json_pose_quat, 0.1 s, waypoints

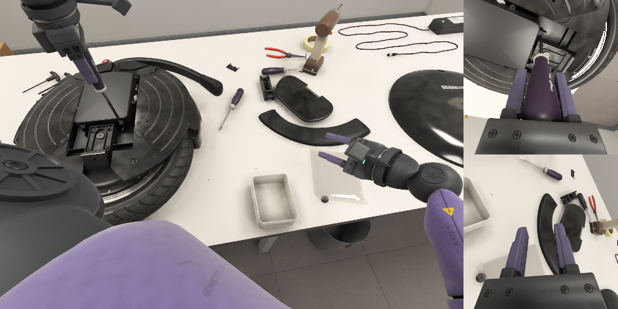R 435 39 173, 23 87 -43, 71 15 68, 30. L 240 476 289, 0 1 -100, -53 -85 0, 32. Camera 91 43 571, 45 31 -84, 58 -82 0
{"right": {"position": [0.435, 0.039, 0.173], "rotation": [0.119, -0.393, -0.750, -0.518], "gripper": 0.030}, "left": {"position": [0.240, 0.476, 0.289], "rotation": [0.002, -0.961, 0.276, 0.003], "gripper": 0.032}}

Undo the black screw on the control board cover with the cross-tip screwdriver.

{"right": {"position": [0.436, 0.039, 0.172], "rotation": [0.122, -0.396, -0.750, -0.516]}, "left": {"position": [0.241, 0.475, 0.288], "rotation": [0.000, -0.771, 0.637, -0.002], "gripper": 0.001}}
